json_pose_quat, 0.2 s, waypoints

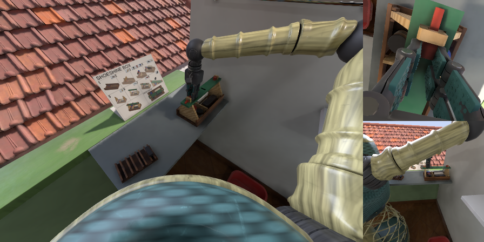R 692 -93 184, 0 0 -100, 68 74 0, 17. Base. Camera 129 -6 608, 65 -3 -76, -5 -100 0
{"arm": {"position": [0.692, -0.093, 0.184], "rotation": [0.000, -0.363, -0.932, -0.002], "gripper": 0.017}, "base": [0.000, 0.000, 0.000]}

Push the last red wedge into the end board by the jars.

{"arm": {"position": [0.694, -0.095, 0.181], "rotation": [-0.002, -0.363, -0.932, 0.001], "gripper": 0.009}}
